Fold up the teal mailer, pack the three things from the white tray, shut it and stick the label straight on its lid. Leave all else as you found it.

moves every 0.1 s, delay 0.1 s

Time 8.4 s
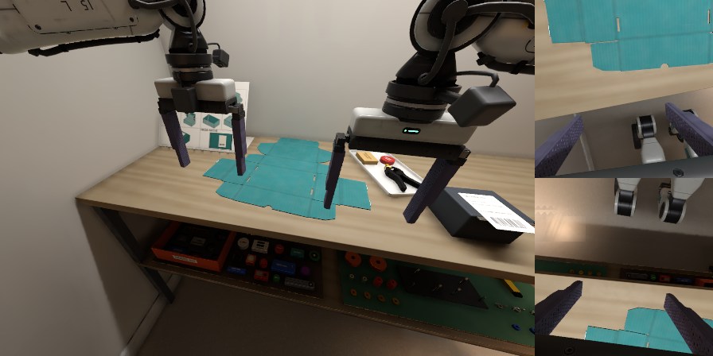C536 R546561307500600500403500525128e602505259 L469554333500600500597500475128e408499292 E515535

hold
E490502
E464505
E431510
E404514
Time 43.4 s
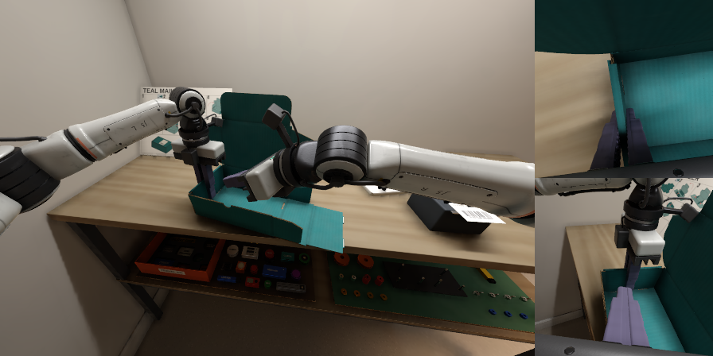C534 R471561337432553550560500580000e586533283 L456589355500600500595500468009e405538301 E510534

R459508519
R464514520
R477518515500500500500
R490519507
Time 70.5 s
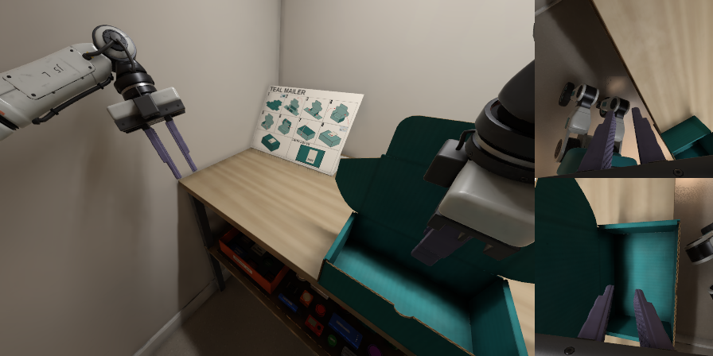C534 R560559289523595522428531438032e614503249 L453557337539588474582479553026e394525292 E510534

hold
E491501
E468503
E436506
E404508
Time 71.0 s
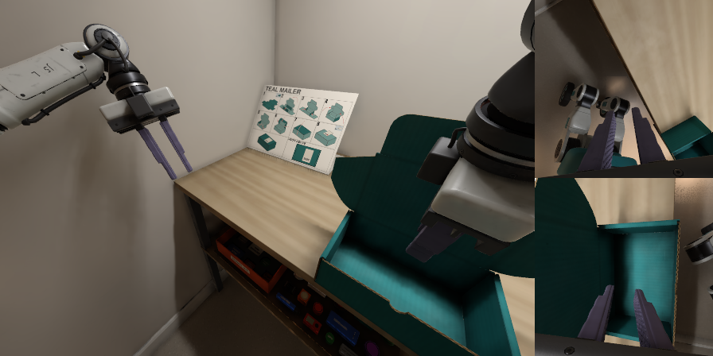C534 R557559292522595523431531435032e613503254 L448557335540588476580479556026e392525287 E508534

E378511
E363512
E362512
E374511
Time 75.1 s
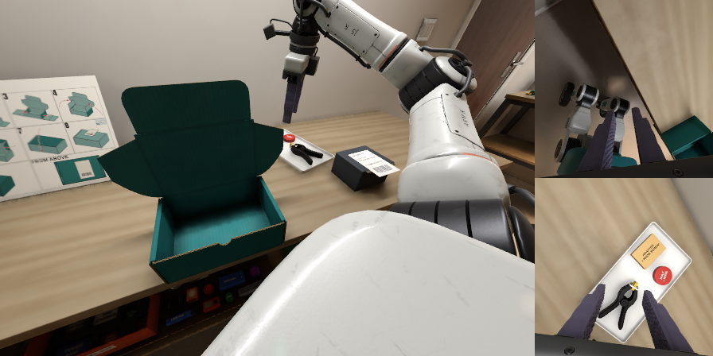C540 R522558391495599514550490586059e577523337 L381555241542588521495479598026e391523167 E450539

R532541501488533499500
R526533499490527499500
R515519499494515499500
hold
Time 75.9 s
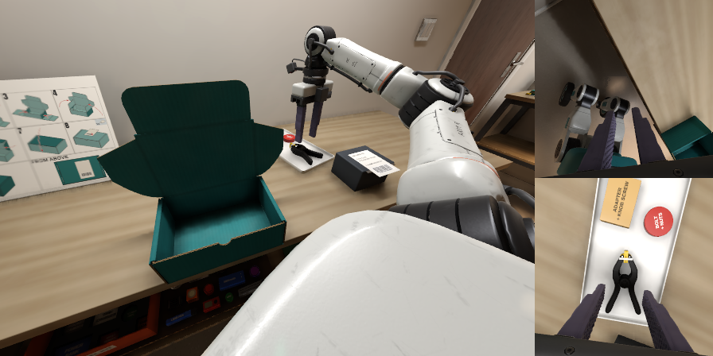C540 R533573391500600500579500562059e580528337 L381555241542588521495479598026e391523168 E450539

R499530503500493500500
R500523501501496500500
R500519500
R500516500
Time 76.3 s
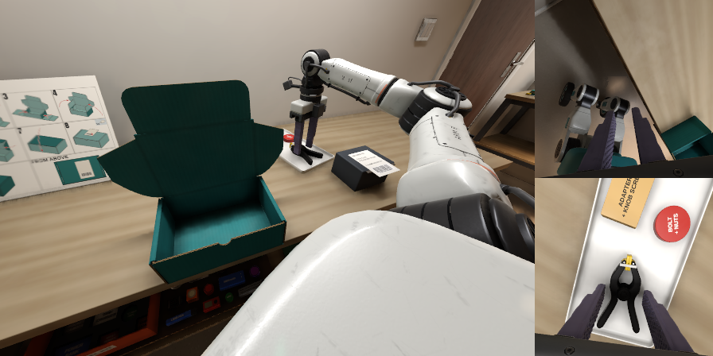C540 R533585392500600500573500569059e582532337 L381555241542588521495479598026e391523168 E450539

R500510500
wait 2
R500499500500500500497
R500500500500500500497
hold
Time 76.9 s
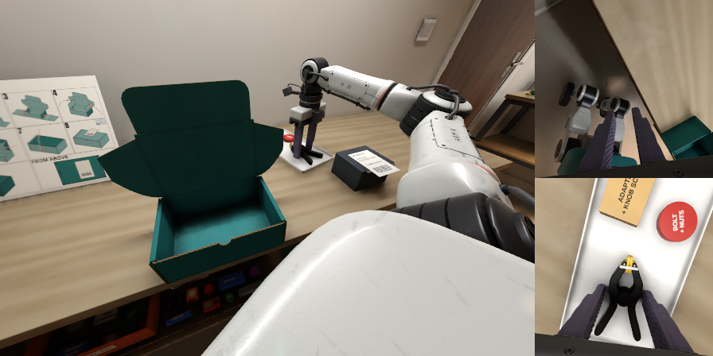C540 R533588392500600500573500569059e582533336 L381555241542588521495479598026e391523168 E450539

R500500500
R500500500500500500497
hold
R500500500500500500497
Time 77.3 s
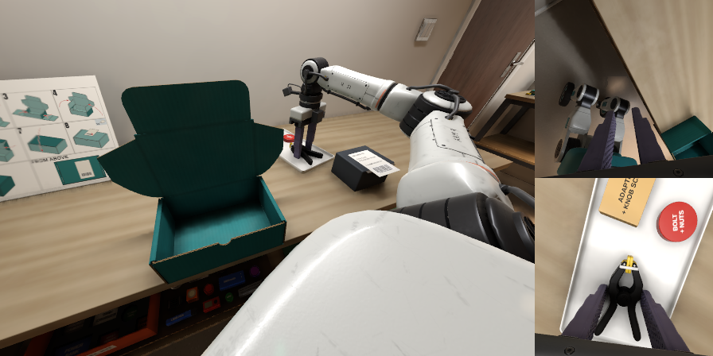C540 R533588392500600501573500569053e582533336 L381555241542588521495479598026e391523168 E450539

hold
R500500500499500500497
hold
R500500500500500500497
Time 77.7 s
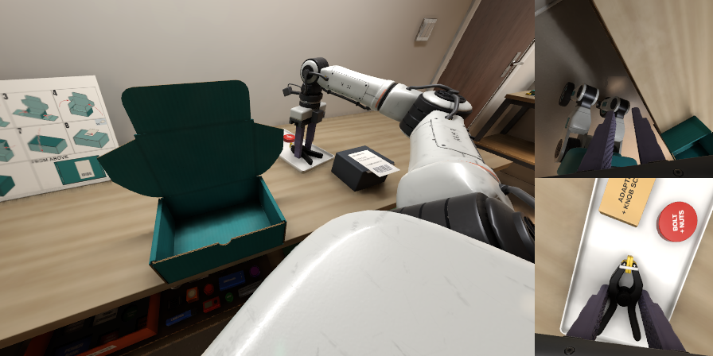C540 R533588392500600500573500569047e582533337 L381555241542588521495479598026e391523168 E450539

hold
R500500500500500500497
hold
R500499500500500500497
R500493500500500500497e499496500
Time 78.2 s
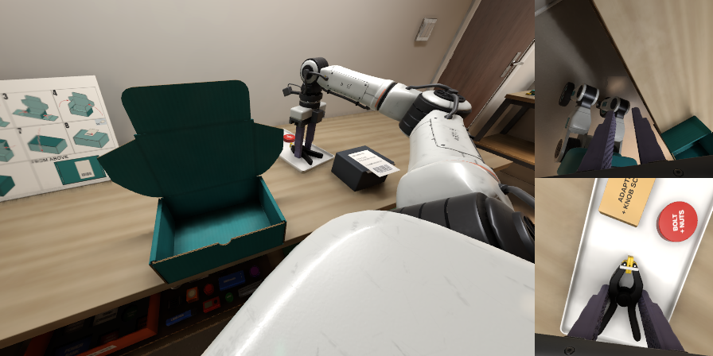C540 R533588392500600500573500569046e582533337 L381555241542588521495479598026e391523168 E450539

R500485500500500500497e498492500
R499475500500500500497
R500471500500500500497
R500480500500500500497
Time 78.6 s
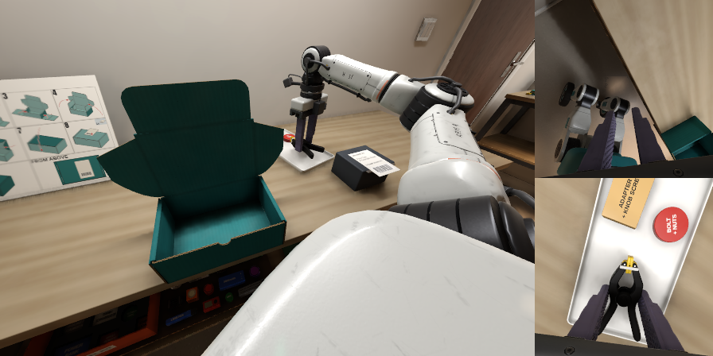C540 R533580392500600500573500569046e581530337 L381555241542588521495479598026e391523168 E450539

R500493500500500500497
R500500500500500500497
R500500500500500500497
R500500497500499500497
R499500484500494502497
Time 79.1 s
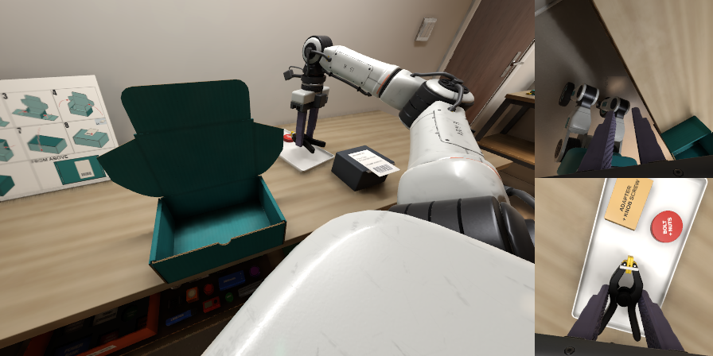C540 R533577392500600500573500569046e580529337 L381555241542588521495479598026e391523168 E450539

R498500468499488504497
R497499454499483506497
R496497446499480508497
R496495446499479508497
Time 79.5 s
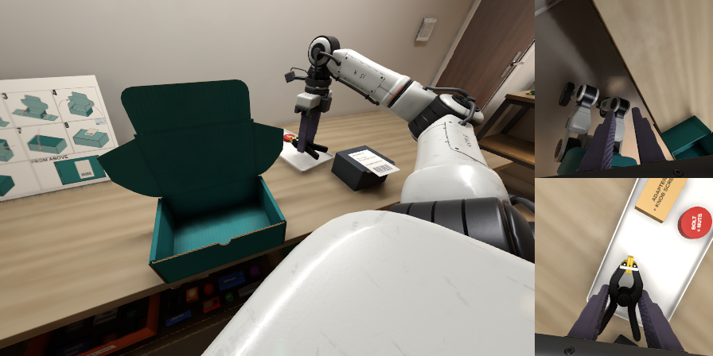C540 R532577379494600499560504580046e588537333 L381555241542588521495479598026e391523168 E450539

R497493448498479507497
R497491446498479506497e513515487
R496488443499478506497e514508486
R495486442500478506500e514502486
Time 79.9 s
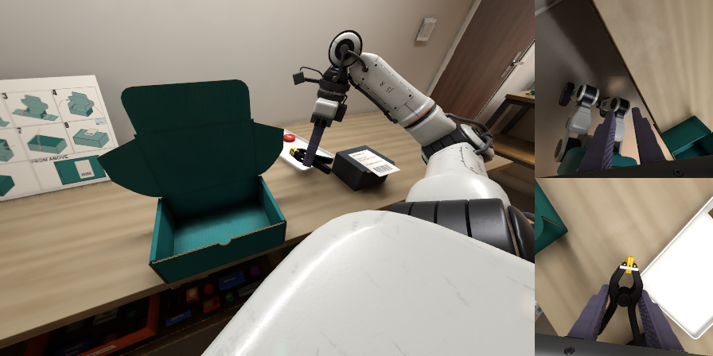C540 R530573352483598495528509596046e597548325 L381555241542588521495479598026e391523168 E450539

R494484443500478506500e508499491
R490482445500478505500e503497498
R485481446501478504500e494491507
R477482449502480501500e485481518
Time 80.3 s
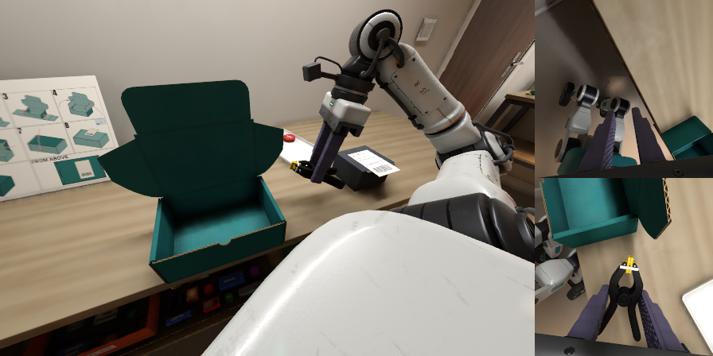C540 R527566328478597491495508600046e598547324 L381555241542588521495479598026e390523168 E450539

R470484453502482500500
R460488460503485498500
R452493467503488496500
R446500475503491494500
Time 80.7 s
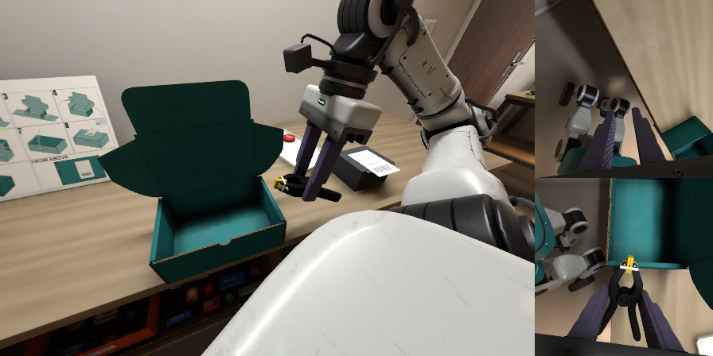C540 R515560311481598492473503596046e589535332 L381555241542589521495479598026e390523168 E450539

R443505483503495493500e432453520
R442509489504498494500e429460511
R443512493504499494497e430470505
R449513495503500494497e437480500
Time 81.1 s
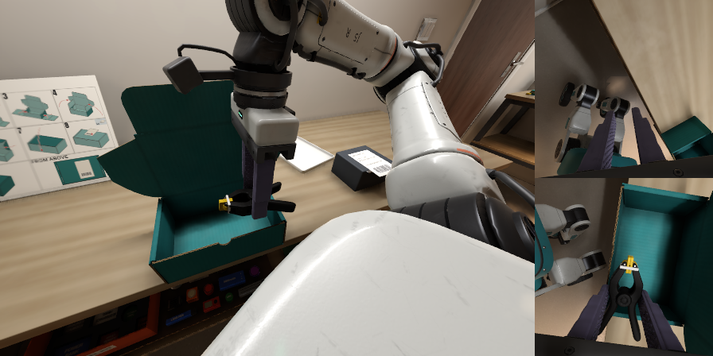C540 R491562303493600497464501593046e559514341 L381555241542589521495479598026e391523168 E450539

R458515497502501496500
R475521499501501498500
R492529500
R499533500500500501500
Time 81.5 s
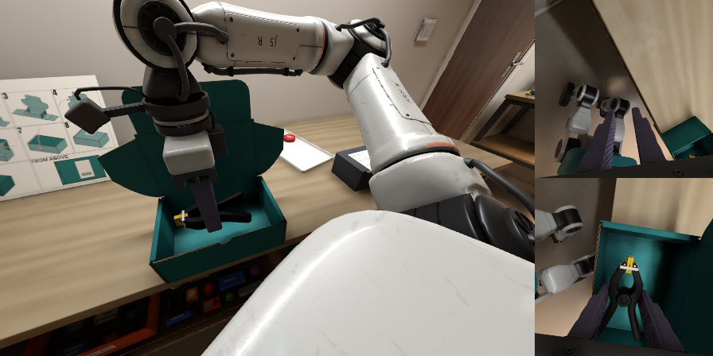C540 R474569302501600500465500593046e538509341 L381555241542589521495479598026e391523168 E450539

R500533500
R499527500
R499520500
R500515500e499503501
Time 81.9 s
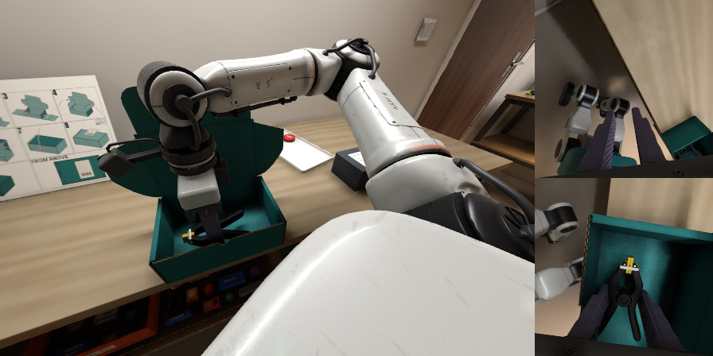C540 R474583302500600500464500593046e536515343 L381555241542588521495479598026e391523168 E450539

R501512500500500500512
R500507500
hold
hold
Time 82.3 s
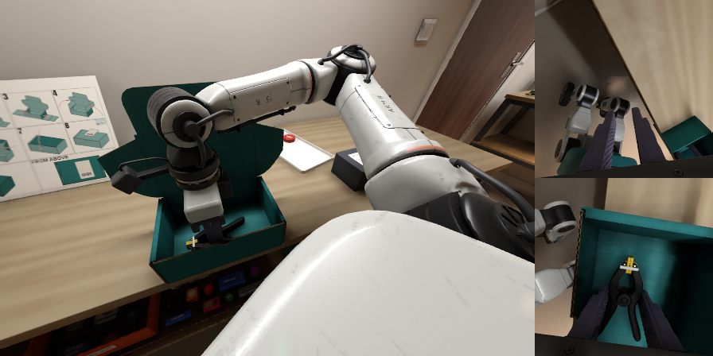C540 R474589302500600500465500593046e536517344 L381555241542588521495479598026e391523167 E450539

hold
hold
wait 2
R500488500
R500476500
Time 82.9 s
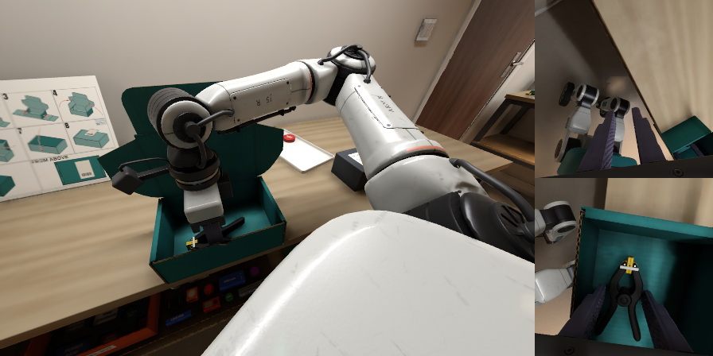C540 R474589302500600500465500593058e536517344 L381555241542588521495479598026e391523168 E450539

R500466500
R500460500
R499457500e501481492
R502458500500501500500e504481492
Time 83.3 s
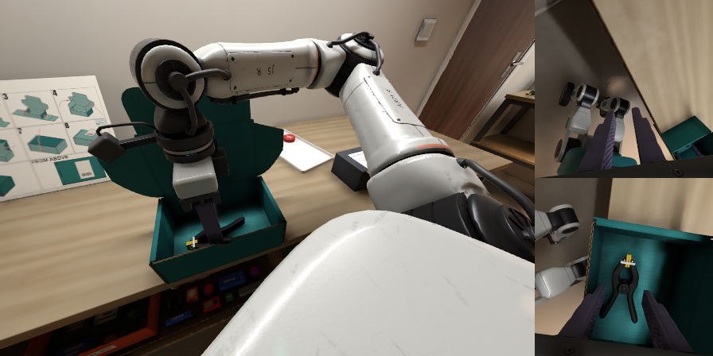C540 R474572302500600500465500594058e538509341 L381555241542588521495479598026e391523168 E450539

R513465502502506504500
R524472506504511509503
R534470512504517513500
R540465516503522515509
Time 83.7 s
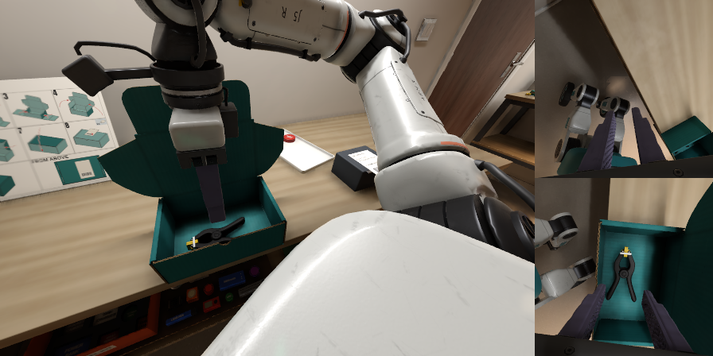C540 R479558303493600503473495596058e547506340 L381555241542588521495479598026e391523168 E450539

R540464521503525516500
R538465526501528516506
R535468533499531516500
R531471539497533516507
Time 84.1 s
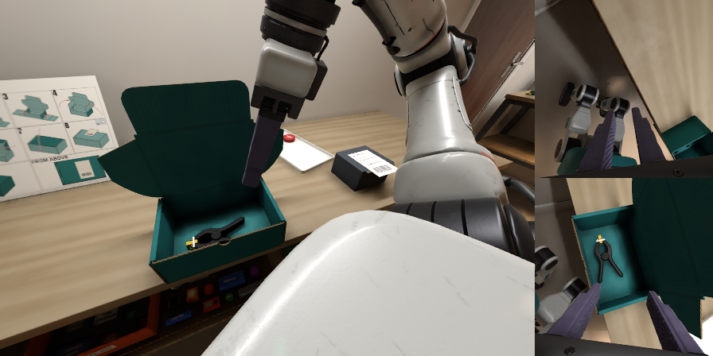C540 R496543312471595514512489599073e573514337 L381555241542588521495479598026e390523168 E450539

R525476545494535515500
R519481550493537513506
R513488555491538511500
R508495558490538509507
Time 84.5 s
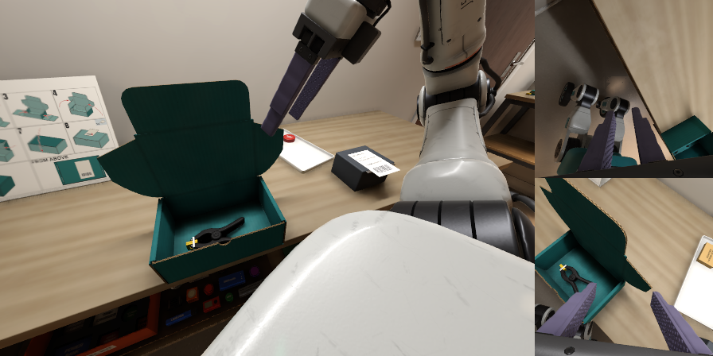C540 R508532331459588525561506579086e584525334 L381555241542588521495479598026e390523167 E450539

R503503559490538507500
R499509559490538504505e495497503
R496515559490537502500e489491505
R494519558491536500500e484488507
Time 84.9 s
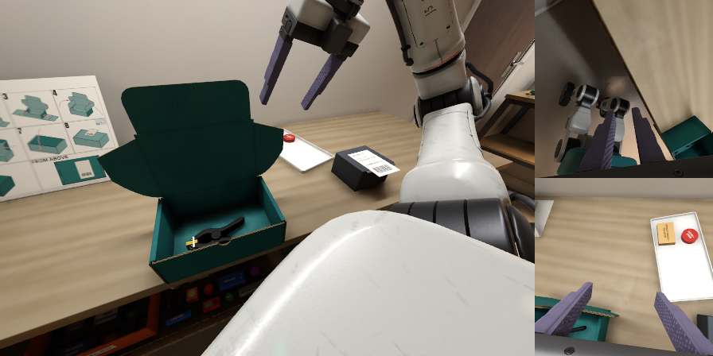C540 R510532356466589532592524531098e584527335 L381555241542589521495479598026e390523167 E450539

R493525556492536498500
R492528554493535496500
R491532551494534494500
R491535550495533493500
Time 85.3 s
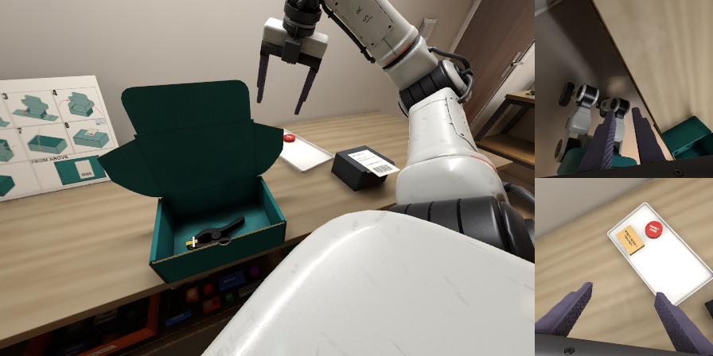C540 R507542380486594531595522476098e575521338 L381555241542589521495479598026e391523168 E450539

R492538548497533491500
R493539546498532490500
R494537540499528490500
R495535534501524490500
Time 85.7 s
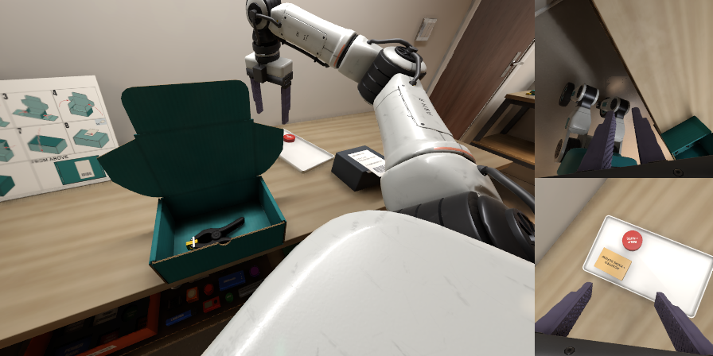C540 R504557400512596524573508432098e554517343 L381555241541589521495479598026e391523167 E450539

R496530528502520491500
R496525522502516493500
R498516514502510495500
hold
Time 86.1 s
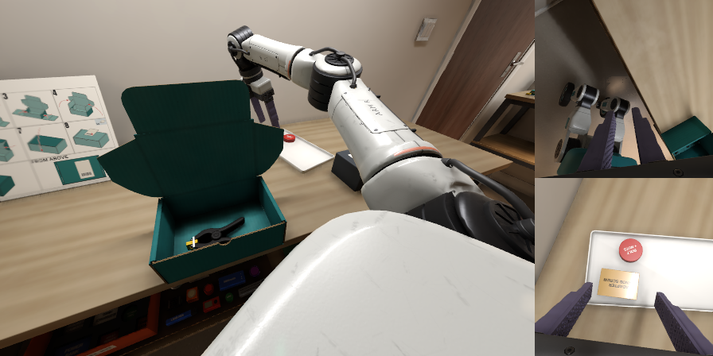C540 R502571413532593517547500412098e525521343 L381555241541589521495479598026e391523167 E450539

R499501502501500499500
hold
hold
hold
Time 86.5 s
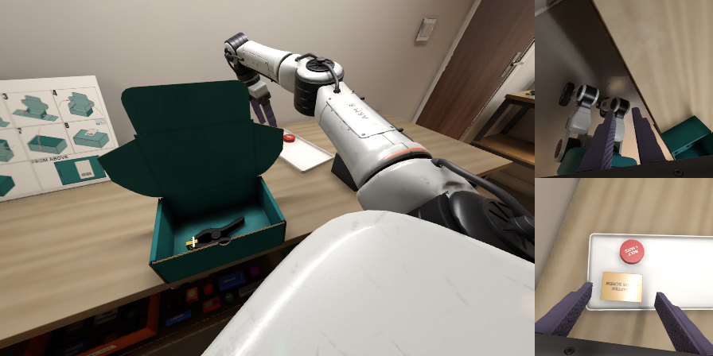C540 R502572414533593517546500411098e524521343 L381555241542589521495479598026e391523168 E450539

hold
hold
R501501501
hold
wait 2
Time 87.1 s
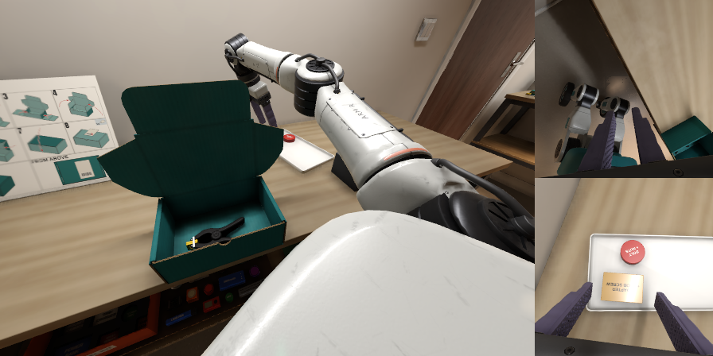C540 R502572414533593517546500411098e524522343 L381555241542588521495479598026e391523168 E450539

R505513503500497500500
R510526506500494500500
R510528506500495500500
R506523504
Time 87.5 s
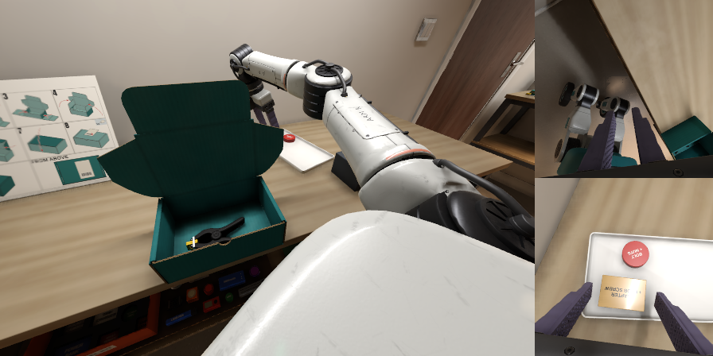C540 R505579416533593519551500414098e529524345 L381555241542588521495479598026e390523167 E450539

R503519502500499500500
R502516501
R501510500
hold
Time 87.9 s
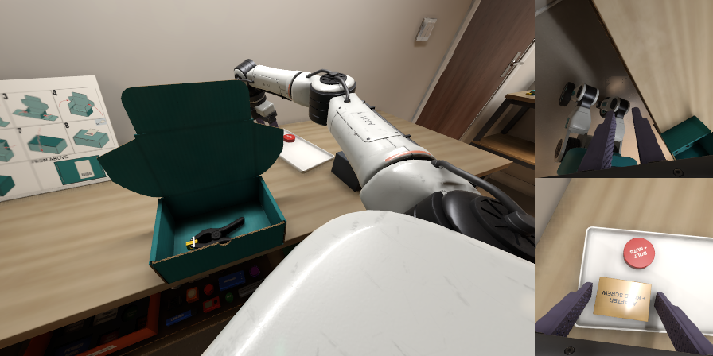C540 R506588417533592520552500415098e533528346 L381555241542588521495479598026e391523168 E450539

hold
R500500500500500501497
hold
R500499500500500500500
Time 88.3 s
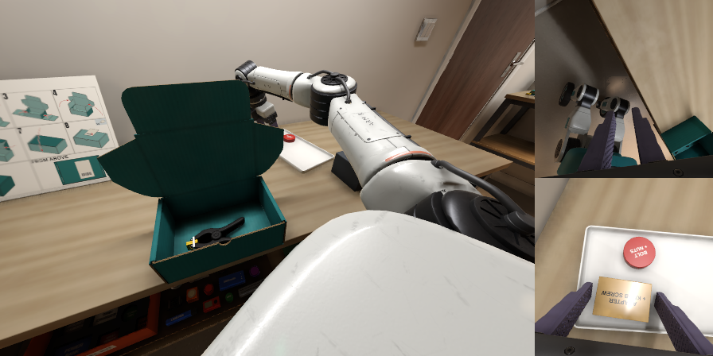C540 R507588417532593520552500415098e534528346 L381555241542588521495479598026e391523168 E450539

R499499500
R499500500500500500497
hold
R501500500500500500497
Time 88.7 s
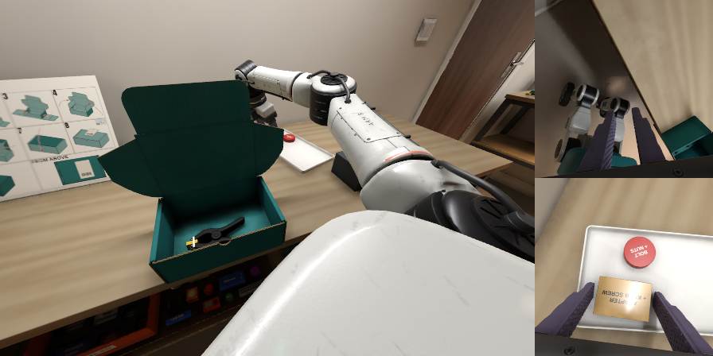C540 R506588417532593520552500415092e533528346 L381555241542588521495479598026e391523168 E450539

hold
R500500500500500500497
hold
R500500500500500500497
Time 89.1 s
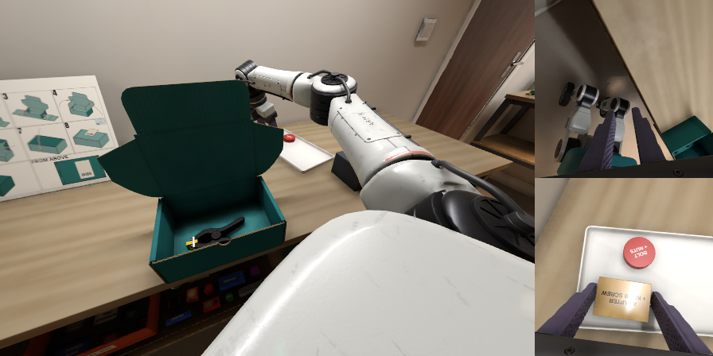C540 R506588417532593520552500415086e534528346 L381555241542588521495479598026e391523168 E450539

R500500500
R500500500500500500497
hold
R500500500500500500497
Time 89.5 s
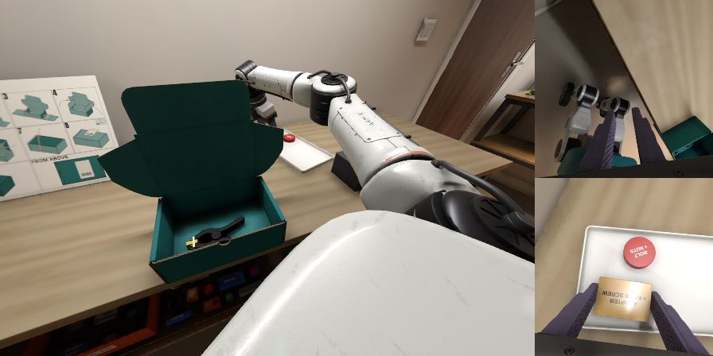C540 R506588417532593520552500415079e534528346 L381555241542588521495479598026e391523168 E450539

hold
R500499500
R500493500
R500486500
R500476500
R500471500
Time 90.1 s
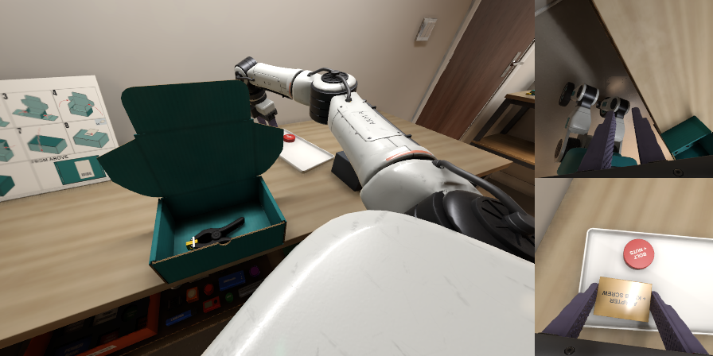C540 R506584417532593520552500415079e533527346 L381555241542588521495479598026e391523168 E450539

R499479500
hold
hold
hold
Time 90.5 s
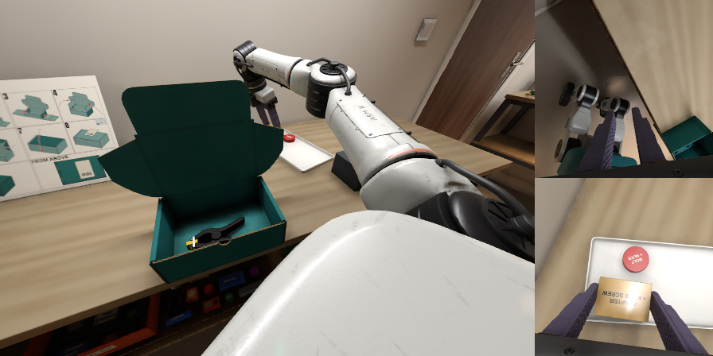C540 R506576417532593520552500415079e531523345 L381555241542588521495479598026e391523168 E450539

R499489489499494501500e520490500
R498476476498487503500e541484499
R499466465498482505500
R498462459497479506500
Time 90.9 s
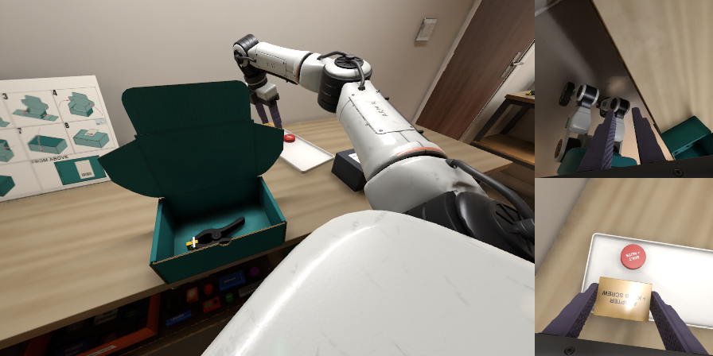C540 R506571412528594521560500420079e540520345 L381555241542588521495479598026e391523168 E450539

R498460456497477506500
R499460454498476506500
R500461454499476506500
R501462453500475506500
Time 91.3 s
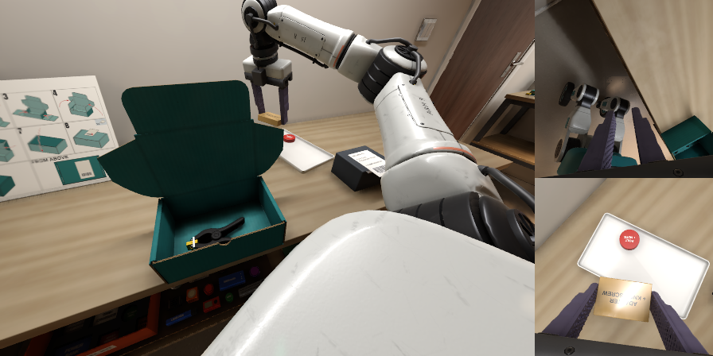C540 R505552390509596527586507449079e563517341 L381555241542588521495479598026e391523168 E450539

R502464452501475506500
R502465451501475506500e524498490
R502468449502475506500e524495488
R503470447504474506500e522498489
